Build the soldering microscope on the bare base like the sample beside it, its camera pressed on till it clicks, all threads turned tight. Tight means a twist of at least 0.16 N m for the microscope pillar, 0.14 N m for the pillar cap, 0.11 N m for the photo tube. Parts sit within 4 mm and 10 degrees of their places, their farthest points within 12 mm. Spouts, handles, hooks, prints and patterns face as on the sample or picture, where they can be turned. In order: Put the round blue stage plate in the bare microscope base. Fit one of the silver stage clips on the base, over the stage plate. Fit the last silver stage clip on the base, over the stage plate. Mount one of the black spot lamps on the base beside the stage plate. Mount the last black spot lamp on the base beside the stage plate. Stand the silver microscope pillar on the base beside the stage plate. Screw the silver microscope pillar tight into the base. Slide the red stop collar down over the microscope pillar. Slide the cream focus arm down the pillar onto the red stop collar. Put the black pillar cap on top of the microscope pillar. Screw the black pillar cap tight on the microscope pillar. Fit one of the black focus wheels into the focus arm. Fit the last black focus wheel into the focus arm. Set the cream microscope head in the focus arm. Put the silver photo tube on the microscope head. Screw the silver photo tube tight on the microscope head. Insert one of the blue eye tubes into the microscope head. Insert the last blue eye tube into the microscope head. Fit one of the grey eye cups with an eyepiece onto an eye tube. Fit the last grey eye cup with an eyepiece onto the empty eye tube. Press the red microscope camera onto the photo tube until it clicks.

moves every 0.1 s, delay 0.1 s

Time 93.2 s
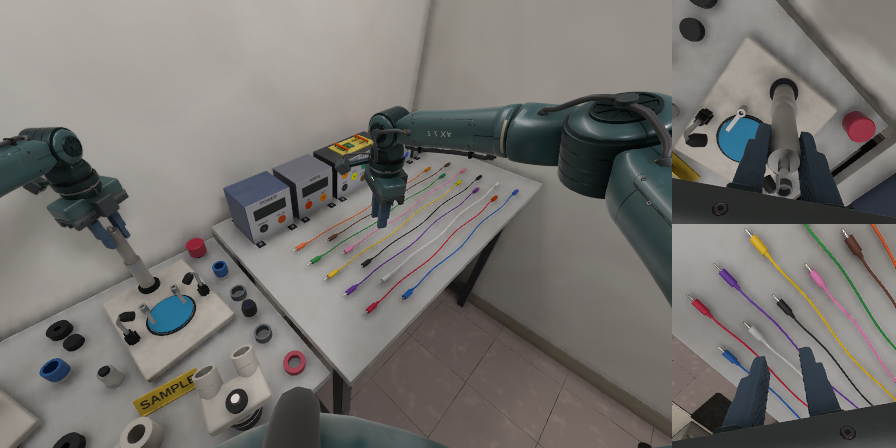C541 R523607373500600500476500597028e571533317 L384608362501600501546499589024e392546287

L500501500501557500500
L500501500501557500500
L500501500501557500500
L500501501501557500500
L500501501501556499500e500499499
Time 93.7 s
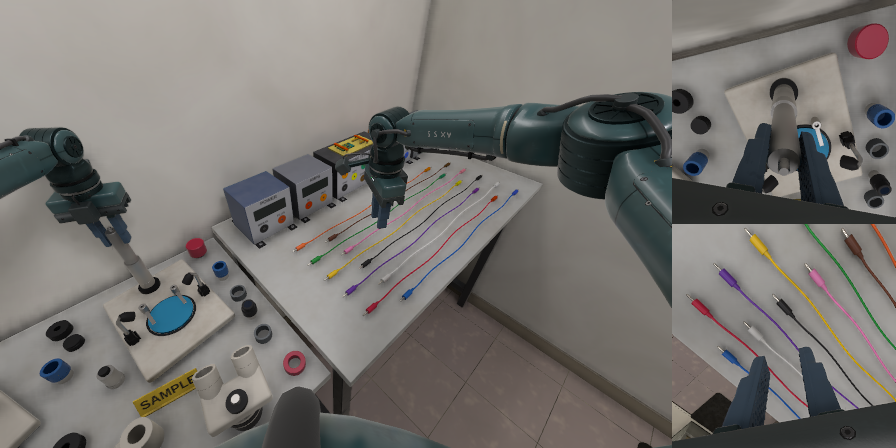C541 R523607373500600500476500597028e571533317 L384608362501600501598499518024e392546287

L500501500501556499500
L500501500501557499500
L500501500501557499500
L500501500501557499500
L500501500501557499500e499499501
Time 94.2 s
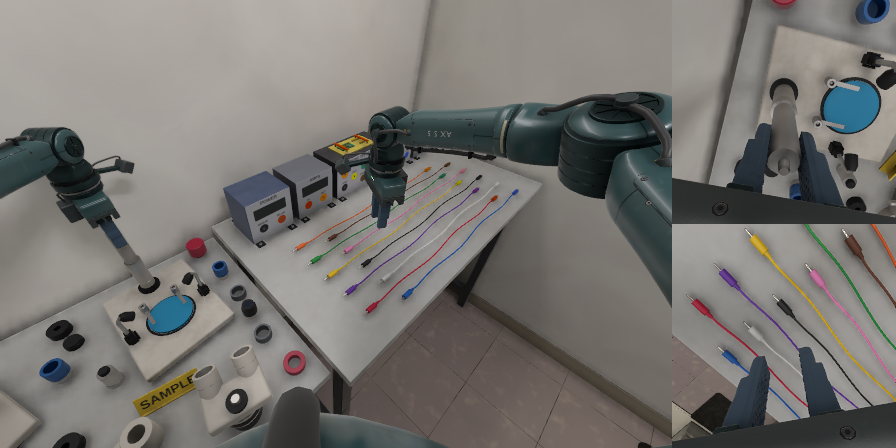C541 R523607373500600500476500597028e571533317 L384608362500600501559500420024e392546287

L500501500501557499500
L500500500501556499500
L500500500500556499500
L500500500500557499500
L500500500500557499500e500499500
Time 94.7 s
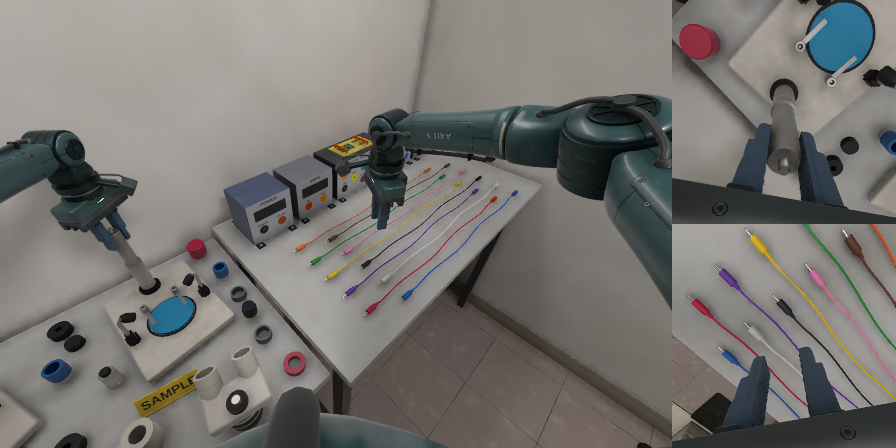C541 R523608373500600500476500597028e571533317 L384609362500600501464501407024e392547287

L500500500500557499500
L500500500500544499500
L500500500500523499500
hold
hold
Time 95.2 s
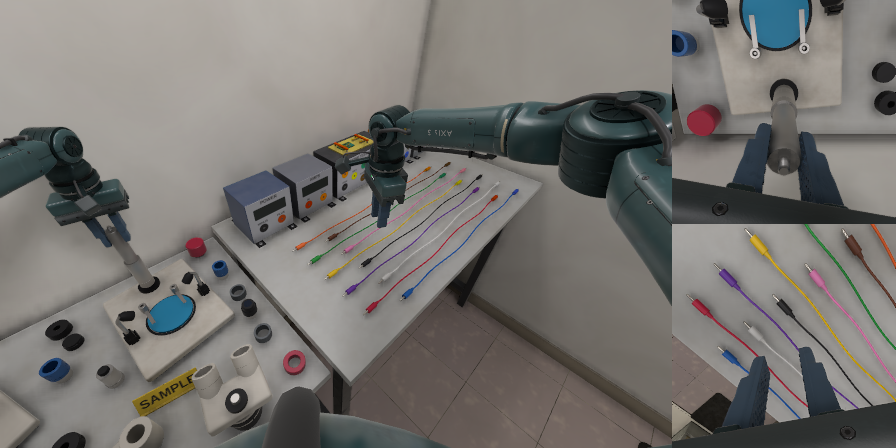C541 R523606373500600500476500597028e571532317 L384608362501600501412501453024e392546287

hold
L500501500500492499510
L500500500500482499509
L500500500500466500500e500497500
L500500500499453500500
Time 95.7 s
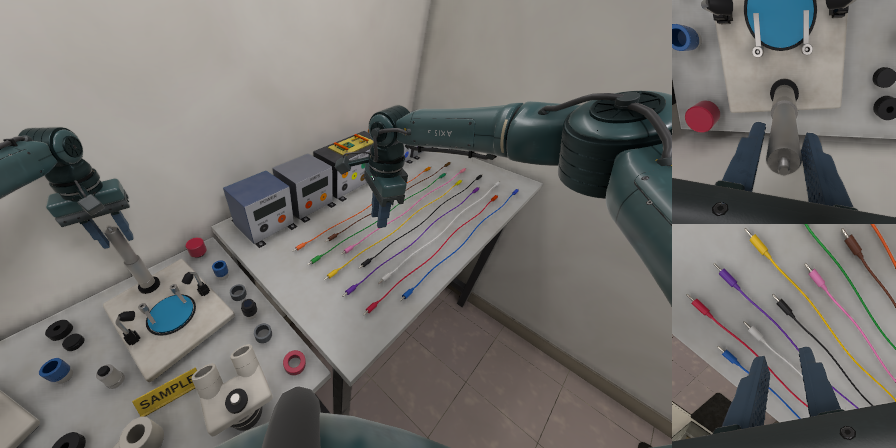C541 R523606373500600500476500597028e571532317 L384608362501600501418502443034e392546287

L500500500499446500500
L500501500500444500500
L500500500500444500500
L500500500500444500500e500497501
L501500500500444500500
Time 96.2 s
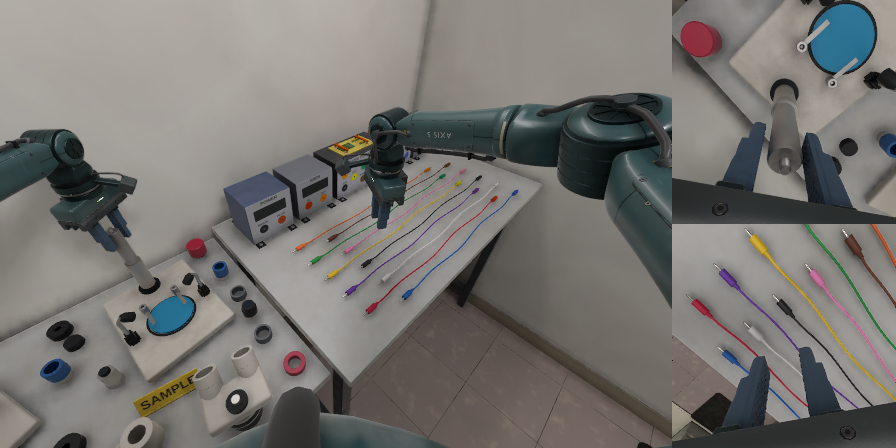C541 R523607373500600500476500597028e571533317 L384608362501600501505501400033e392547287

L500499500500444500500
L500500500500444500500
L500500500499444500500
L500500500499444500500e502498502
L500500500500444500500
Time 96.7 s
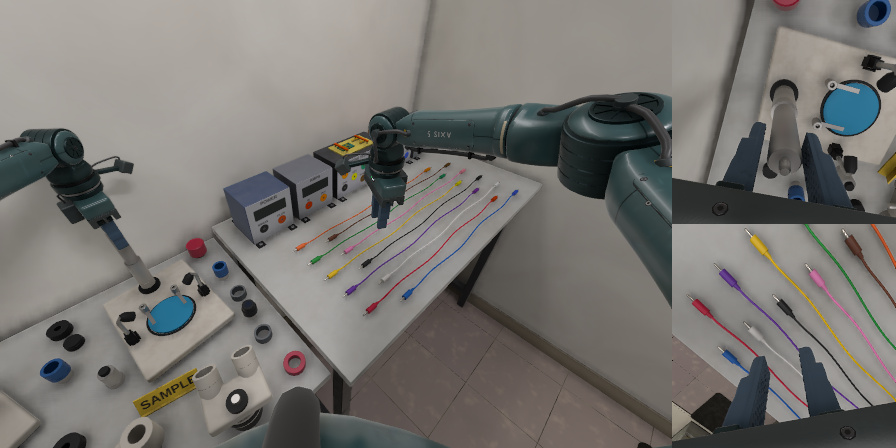C541 R523607373500600500476500597028e571533317 L384608362501600501582500442033e392546287

L500500500500444500500
L500500500500444500500
L500500500500444500500
L500500500500444500500e500497501
L500500499500444500500
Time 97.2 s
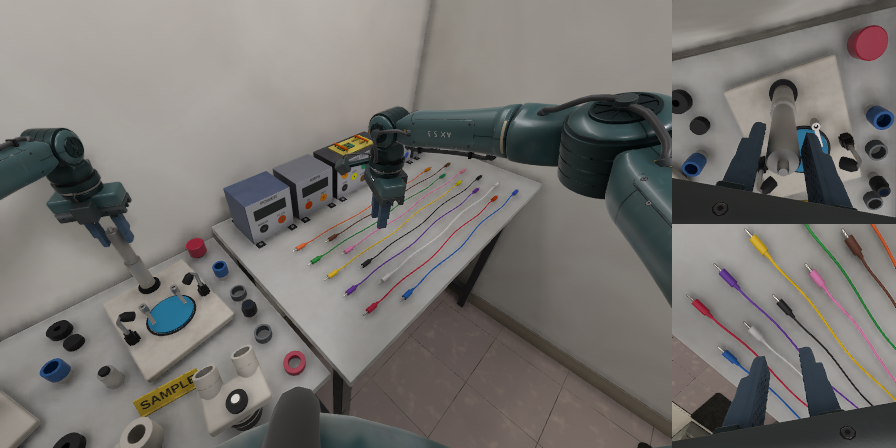C541 R523607373500600500476500597028e571533317 L384608362501600501588499547033e392546287

L500500500500444500500
L500500500500444500500
L500500500500444499500
L500500500500444500500e500497502
L499500500499444500500
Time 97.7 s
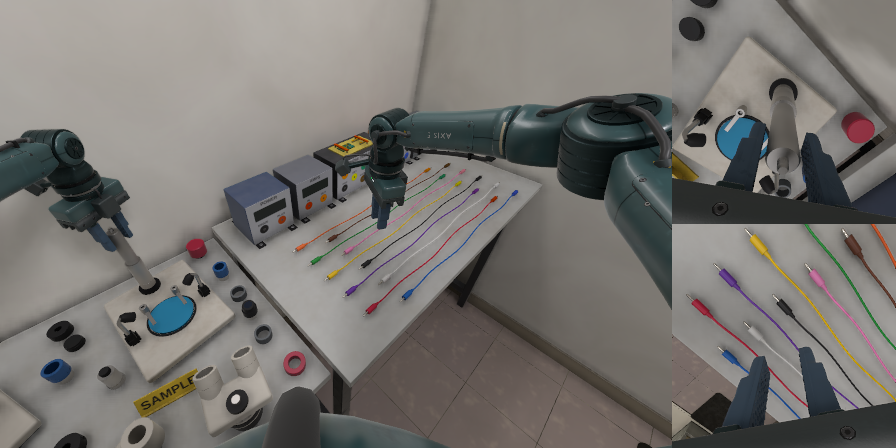C541 R523607373500600500476500597028e571533317 L384609362501600501508499600033e392546287

L500499501500444500500
L501500500500444500500
L500501499500444500500
L500500500500447500500e500497501
L500500500500466500500
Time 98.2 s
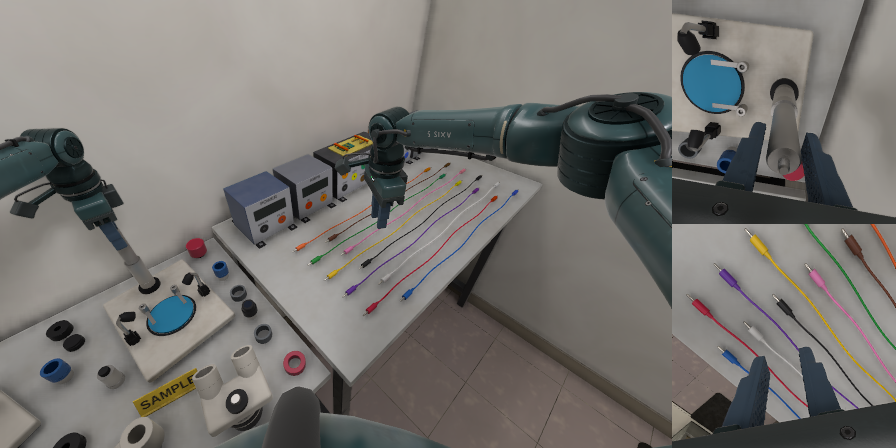C541 R523607373500600500476500597028e571533317 L384608362501600501421500561033e392546287

L500499501500487500500
hold
L500500500500500500500
hold
hold
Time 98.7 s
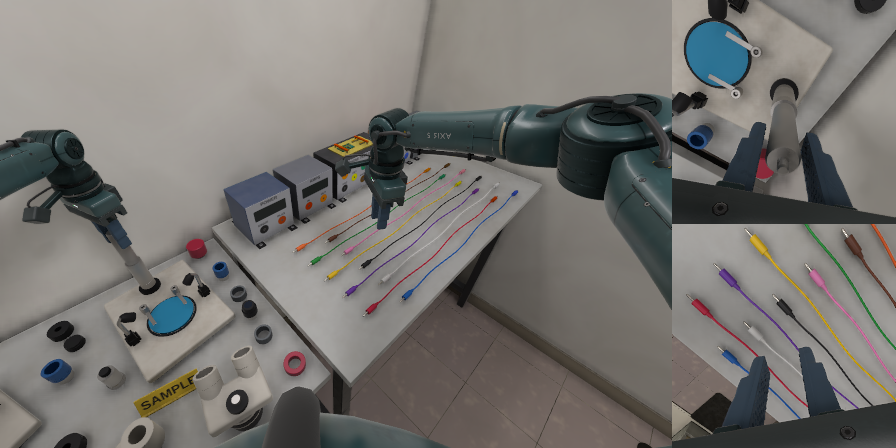C541 R523608373500600500476500597028e571533317 L384609362501600501410501543033e392546287

hold
hold
hold
L500501501
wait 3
L500500500500508500467
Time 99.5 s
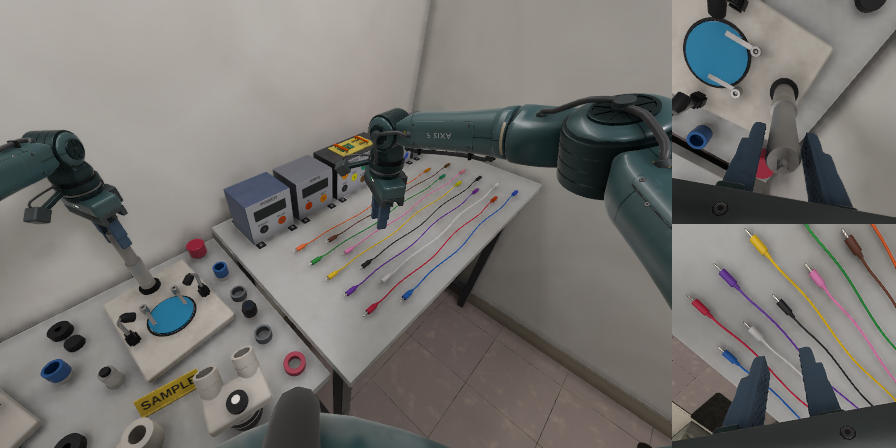C541 R523607373500600500476500597028e571533317 L384609362501600501410501543033e393546288

L500500500500518500500
L500500500500533500500
L499500500500547500500
L499500500500554500500
L499499500500556500500
